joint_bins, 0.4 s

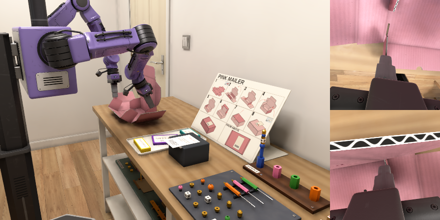R joints 100 9 58 91 -91 -70 117, 542 4 83, 44 -4 -90, -9 -100 0, 0. L joints 139 5 -4 116 26 -30 -20, 437 248 100, -1 -16 -99, -8 -98 16, 0. Torso joints 786. Base. Camera -116 -1159 474, 51 80 -30, 84 -54 0

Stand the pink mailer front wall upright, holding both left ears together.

128 127 128 127 127 128 128 0 114 108 128 103 130 118 147 0 128 128 128 128
